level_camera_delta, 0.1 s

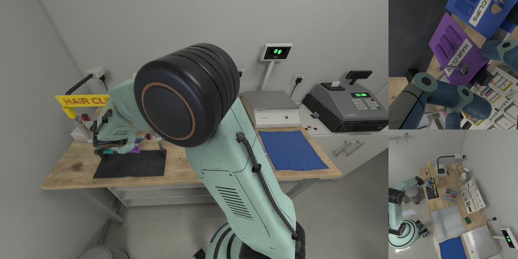R -294 515 416, -16 84 52, 3 -52 85, 59, tips 0 29 103, 36 21 147, -37 21 146. Base. Camera 678, 0 71 71, 100 0 0

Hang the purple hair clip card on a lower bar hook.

R500500500500500500485t500500500i495499499m505499499 B500500500
